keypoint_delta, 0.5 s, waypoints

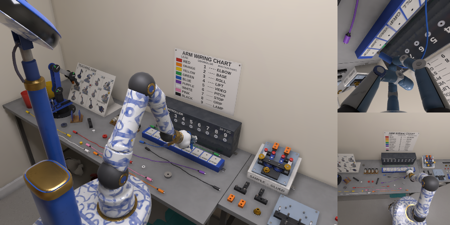R 124 881 1115, 48 65 59, 18 -73 66, 14, tips 0 28 102, 8 1 143, -9 2 143. Base. Camera 1841, 0 53 85, 100 -1 0

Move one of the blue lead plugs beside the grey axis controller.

R528568537516432553513445521i487499493m512500494 B500500500
